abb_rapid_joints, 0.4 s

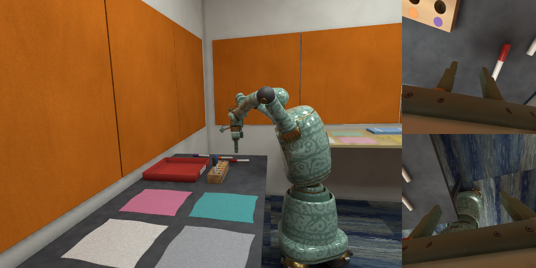R joints 145 43 -94 114 -100 120 -148, 465 -168 193, 0 0 -100, 0 -100 0, 110. L joints -4 146 31 124 152 -70 73, 465 213 107, -2 -1 -100, 7 -100 1, 43. Torso joints 118. Base. Camera 297 1824 493, 23 -96 -17, -97 -23 -5
T_ROB_R: MoveAbsJ [145.0,42.6,-93.5,114.3,-100.4,120.4,-148.3], vmax, fine, tool0;
T_ROB_R: g_MoveTo 110.0;
T_ROB_L: MoveAbsJ [-4.4,146.4,31.5,123.5,151.8,-70.2,73.3], vmax, fine, tool0;
T_ROB_L: g_MoveTo 42.6;
Set_torso [118.1];
Set_base [0.0,0.0,0.0];

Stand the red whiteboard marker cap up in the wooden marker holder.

T_ROB_R: MoveAbsJ [145.0,42.7,-93.5,114.3,-100.3,120.4,-148.3], vmax, fine, tool0;
T_ROB_L: MoveAbsJ [-26.8,146.3,52.0,113.2,157.7,-87.4,88.8], vmax, fine, tool0;
